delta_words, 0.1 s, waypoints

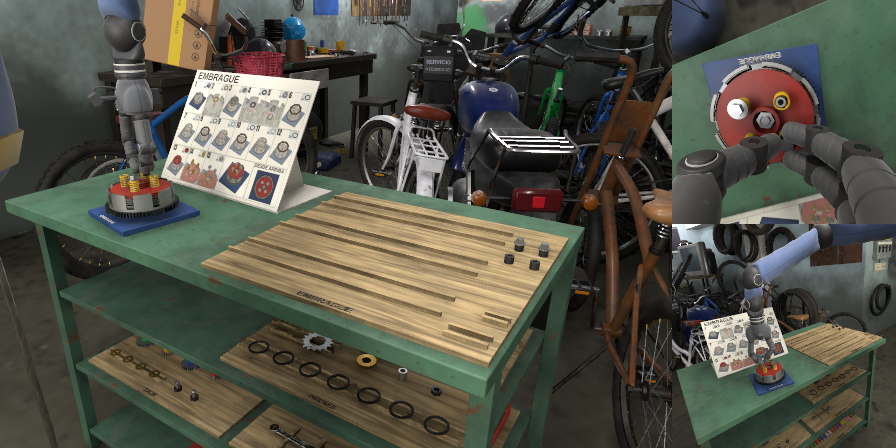R -408 295 1082, 0 100 1, -52 -1 85, 0, tips 0 -13 176, 15 7 176, -15 10 176. Base. Camera 403, 0 37 93, 100 0 0

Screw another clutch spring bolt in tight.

R right 1 up 1 tipaway 0 open 13t500493501i500509501m500508501 B500500500
